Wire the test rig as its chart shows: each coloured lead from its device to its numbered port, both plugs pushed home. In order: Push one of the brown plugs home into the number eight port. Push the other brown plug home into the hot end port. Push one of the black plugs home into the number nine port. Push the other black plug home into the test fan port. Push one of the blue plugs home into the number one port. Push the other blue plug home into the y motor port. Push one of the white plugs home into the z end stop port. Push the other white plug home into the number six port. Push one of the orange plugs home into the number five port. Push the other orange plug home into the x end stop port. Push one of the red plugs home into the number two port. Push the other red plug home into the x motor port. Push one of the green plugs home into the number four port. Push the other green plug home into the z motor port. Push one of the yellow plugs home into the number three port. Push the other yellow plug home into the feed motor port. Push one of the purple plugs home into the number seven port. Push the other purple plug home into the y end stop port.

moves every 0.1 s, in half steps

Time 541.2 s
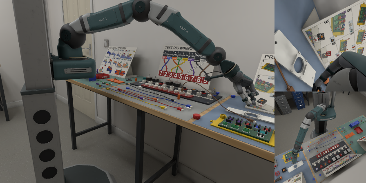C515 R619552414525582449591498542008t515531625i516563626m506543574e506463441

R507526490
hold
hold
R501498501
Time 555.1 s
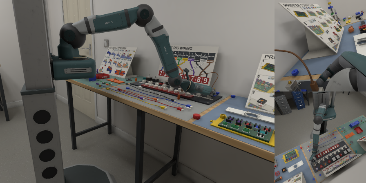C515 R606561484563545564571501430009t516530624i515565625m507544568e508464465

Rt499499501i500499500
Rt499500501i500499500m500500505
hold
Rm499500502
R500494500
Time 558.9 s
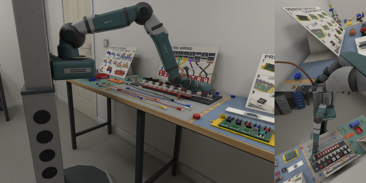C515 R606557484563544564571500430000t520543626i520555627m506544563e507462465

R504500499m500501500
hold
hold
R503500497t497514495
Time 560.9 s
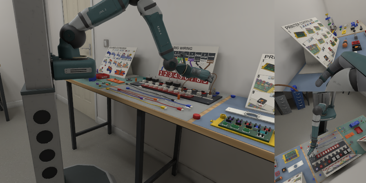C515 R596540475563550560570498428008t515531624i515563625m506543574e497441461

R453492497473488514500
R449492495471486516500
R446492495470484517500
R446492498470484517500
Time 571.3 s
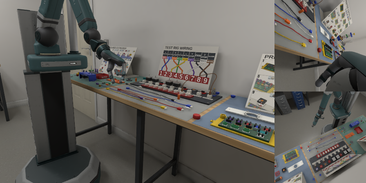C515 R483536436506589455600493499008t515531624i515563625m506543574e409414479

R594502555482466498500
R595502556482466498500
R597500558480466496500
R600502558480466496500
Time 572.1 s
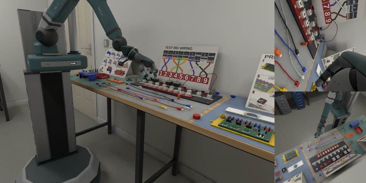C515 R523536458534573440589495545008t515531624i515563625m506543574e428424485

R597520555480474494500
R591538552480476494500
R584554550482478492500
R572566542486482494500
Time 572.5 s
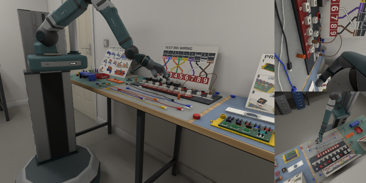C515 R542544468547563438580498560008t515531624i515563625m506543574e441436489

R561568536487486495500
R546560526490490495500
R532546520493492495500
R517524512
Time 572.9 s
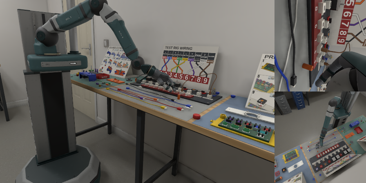C515 R550554472553558438576500565008t515531624i515563625m506543574e450449491

R505508506499498499500
hold
hold
R500528500t500498500i500502500
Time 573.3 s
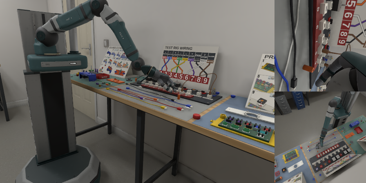C515 R551555473554557438576500565008t515531624i515563625m506543574e451451491

R500554500
R499566499
R500552500
R499532501
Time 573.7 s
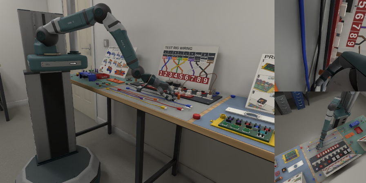C515 R551567473553557438576500565010t514529624i515565625m506544574e454459490

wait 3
Rt503500500
hold
Rt503500501
hold
Rt504500501
Rt504500500
Rt502506500i500495500
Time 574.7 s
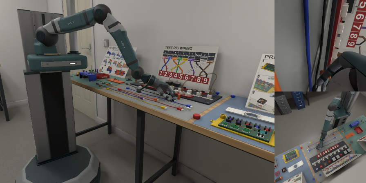C515 R551567473554557438576500565010t514529625i515565625m506544574e455460490

hold
Rt501506500i500495500
Rt502507500i501494500
Rt502507500i501494500
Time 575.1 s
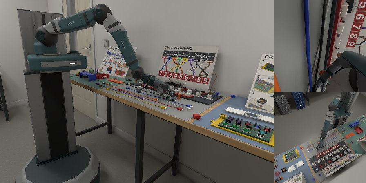C515 R551567473554557438576500565003t513534625i515560626m506544574e455460490

Rt502507499i501493499
Rt502508499i501492499
R499506499t502506498i501493498
Rt502511496i502488496m500500498
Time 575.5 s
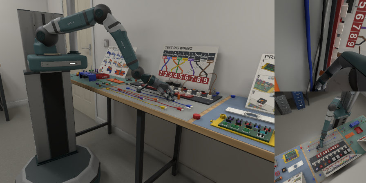C515 R551567473554557438576500565000t513537625i516558627m506544574e455460490

Rt503517495i503483494m500500497
R499500499t503517495i503483494m500500497
R499478499m500500497
R499452499m500500497
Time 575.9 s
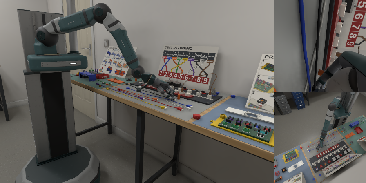C515 R551565473554557438576500565000t513538625i516557626m506544570e454459490

R499436499t503512496i502487496m500500497
R497444500t502509497i501490497m500500497
R500466500m500500497
Rm500500497
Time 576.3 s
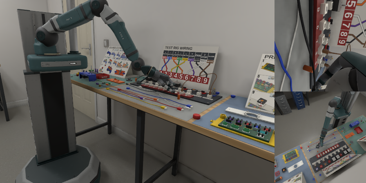C515 R551555473554557438576500565000t513537625i516557626m507544567e451451491

hold
hold
R504474499508504500500
R510446502518510499500
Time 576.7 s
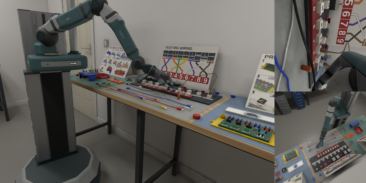C515 R551552473552560439577498564000t513537625i516557626m507544565e450450491

R514428503526514498500t503510497
R515428505530516500500
R517440503533518500500
R517454503533518500500
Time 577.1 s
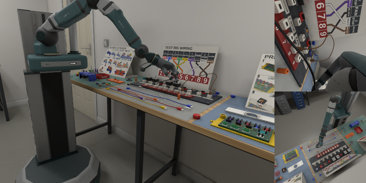C515 R554540474546572448584485552000t513537625i516557626m507544565e445442491

R517468503533518500500
R518478505533520500500
R520486504533520500500
R518492502533520500500
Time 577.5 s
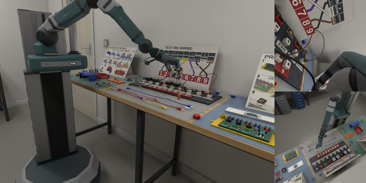C515 R558536476539583460590475536000t513537625i516557626m507544565e445441491

R517496503533520500500
R517498503533520500500
R517498503533520500500
R515498502531522498500
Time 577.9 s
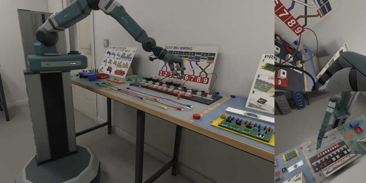C515 R561536477534591475594470516000t513537625i516557626m507544565e446443491

R515498502531522498500
R515500502531522498500
R517498503531522498500t501510497
R517498503531522498500
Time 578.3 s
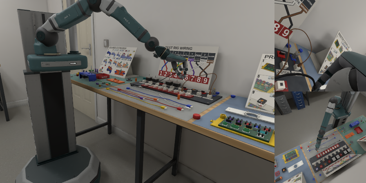C515 R564536478531595491595468494000t513537625i516557626m507544565e447445490

R515498502533522500500
R515500502533522500500
R515500502530522500500
R515500502530522500500
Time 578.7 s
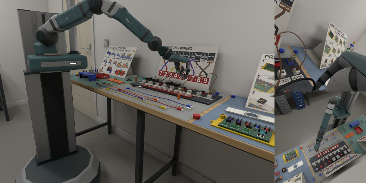C515 R568536479531595507592472473000t512537625i516557626m507544565e449448490

R515500502530522500500
R517502503531524498500
R514506503531524498500
R514510503530524500500
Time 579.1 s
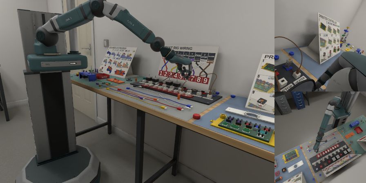C515 R571537481533592523586481452000t512537625i516557626m507544565e451452490

R515518502530522500500
R515526502530524500500
R514534503528522498500t503510497
R511538503526520498500t503509498
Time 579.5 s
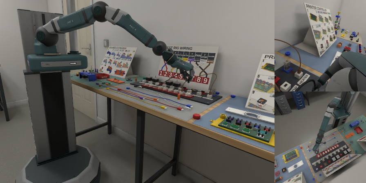C515 R574542482538586535577492436000t513537625i516557626m507544565e453457489

R510536502520516501500
R508530500514512501500
R503520500508508500500
hold
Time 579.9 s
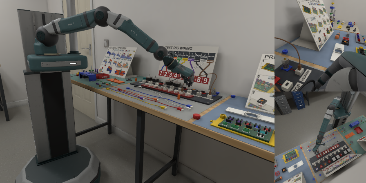C515 R576547483540582540572499430000t513537625i516557626m507544565e455463489

hold
hold
R500500500
hold
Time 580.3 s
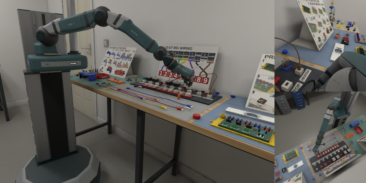C515 R576547483540582540572499430000t513537625i516557626m507544565e455463489

hold
hold
hold
hold
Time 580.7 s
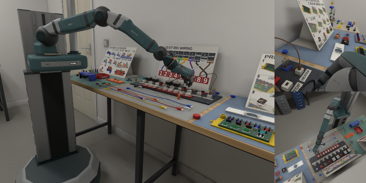C515 R576547483540582540572499430000t513537625i516557626m507544565e455463489

R500500500500500500500
R500500500501500499500
R498504504504504496500
R498506507509508492500
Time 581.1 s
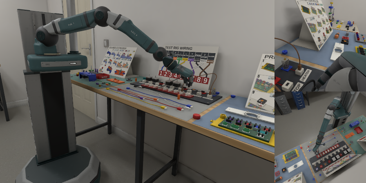C515 R575548483542581541571499429000t513537625i516557626m507544565e455463489

R498510510512510489500
R498512510513510488500
R497516508512508489500
R497520508510508490500
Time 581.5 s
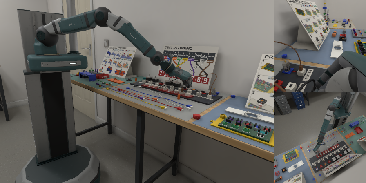C515 R575550485551573545566500425000t513537625i516557626m507544565e456464490

R498528507507504493500
R500530503504502496500
R500520500
R500506500
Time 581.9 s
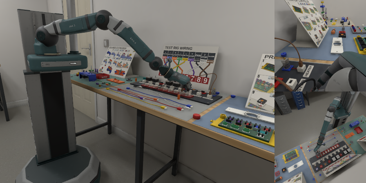C515 R576555486554571546564501423000t513537625i516557626m507544565e457467490

hold
hold
hold
hold
R499500499500500503500
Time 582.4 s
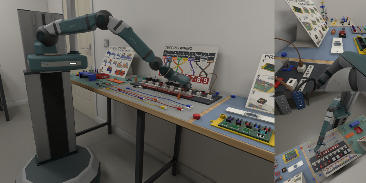C515 R575555486554571546564501424000t513537625i516557626m507544565e457467490

Rt502511497i501491498
R501500499500500503500
R501500499500500503500
R501502499500500503500
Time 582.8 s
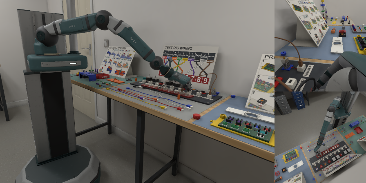C515 R576555486552572546564502424000t513537625i516558627m507544565e457467490

R499506499500500503500
R497510500
R499510501
hold
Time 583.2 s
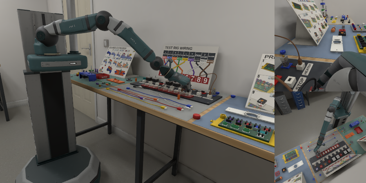C515 R575556486551572546564503424000t513537625i516558627m507544565e457468490

Rt502511497i502489496
Rt502512496i502488495m500501499
Rt502514495i502487495
Rt503518494i503483494
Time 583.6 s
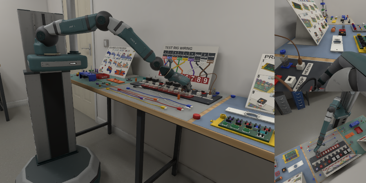C515 R575557486551572546564503424000t513537625i516557626m507544565e457468490

R503506506500498500500t504528488i505473488
R507510510t506537481i507464480
R505512509i507464480m500500499
R503514506
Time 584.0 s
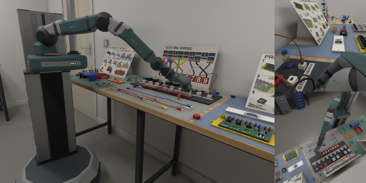C515 R576557487551572546565502424000t512539625i517557626m507545564e457469491

R497516500
R494518497m500500499
R496518498
R497518503
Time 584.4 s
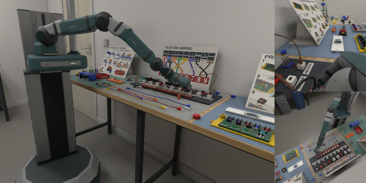C515 R576557486552572546565502424000t513539625i516557626m507545563e457469490

R501520507
R505520509
R504522507
R501520504
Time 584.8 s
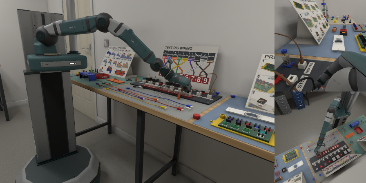C515 R576558487552572546565502424000t513539625i516557626m507545563e458470491

R496520501
R493520498500500503500
R494522500
hold
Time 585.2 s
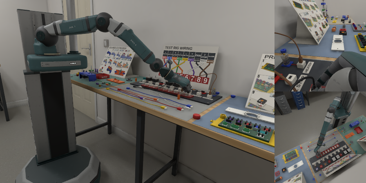C515 R576558486552572546565502424000t514539625i516557626m507545563e457470490

R498520504
R500522506
hold
hold
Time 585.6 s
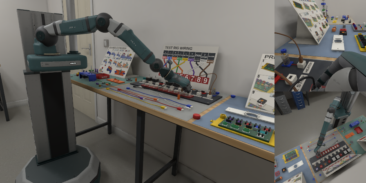C515 R576558486552572546565502424000t514539625i516557626m507545563e458471490

R501514504
R501508504
R503506503
hold
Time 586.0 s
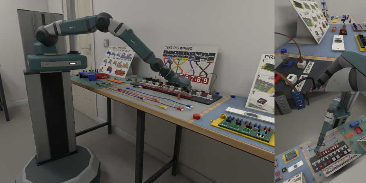C515 R576558487551572546565502424000t513539625i516557626m507545563e457470490

R500508503
hold
Rt504528488i505471487
R500504503t501510497i501490497
R500500503t500499500i500501500
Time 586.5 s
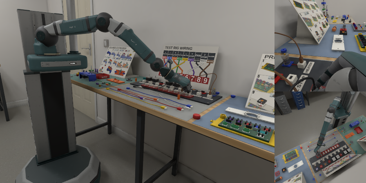C515 R576558487551573546565502424000t513538625i516558627m507545563e457470491

R500500503t500497500i500503500
Rt500495499i500504499
Rt501492499i499506498m500499505
R499496499t502494500m500499504
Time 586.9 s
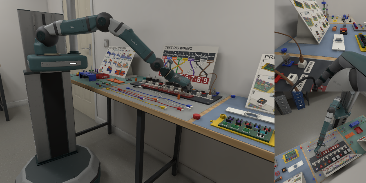C515 R576558487551573546565503424007t513532624i516563625m507544565e457470491

R488478490500502500500t502497500i499502499m500499508
R477458481i500499500
R473436476500504500500m500501504
R475428479500504500500m500500502
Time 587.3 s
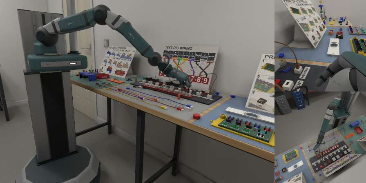C515 R572549483552573545563503423008t515530624i515563625m507544572e455461490

R482434484m500500502
R488450490
R493472495m499500502
R499488499500500500500
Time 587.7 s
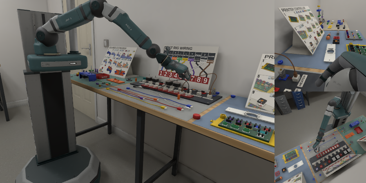C515 R569540481552573544563502422008t515530624i515563625m506543574e451452489

R500500500
hold
R497500500501500501500
R485498498505504509500
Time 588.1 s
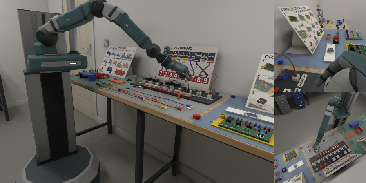C515 R569540481552573545562503422008t515530624i516563625m506543574e451452489

R472498496509508516500
R456496494513510523500
R448496494516512529500
R444496492517514530500
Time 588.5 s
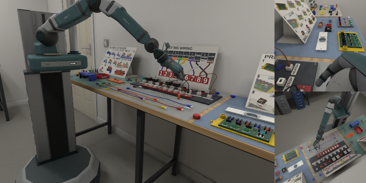C515 R560539480543576548554521419008t515530624i516563625m506543574e448446488

R444496492519516532500
R442496491517518533500
R442496491516518535500
R441496492514518533500
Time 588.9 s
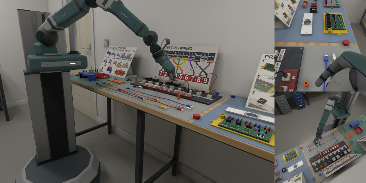C515 R548539478531579553536541416008t515530624i516563625m506543574e444441488

R442498493514518533500
R442496493514518533500
R442496491513518534500
R442496491511520533500
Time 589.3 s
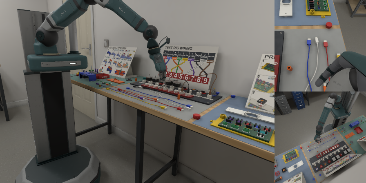C515 R535538477520580556514554417008t515530624i516563625m506543574e442438487

R442496491511520533500
R442498493510520534500
R444498492510520534500
R444498492509520533500
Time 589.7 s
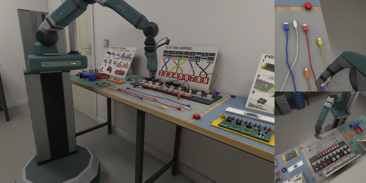C515 R523538475510580559488560421008t515530624i516563625m506543574e441437485

R444498492507520534500
R442498493507520534500
R444500492507520534500
R444498492506520536500
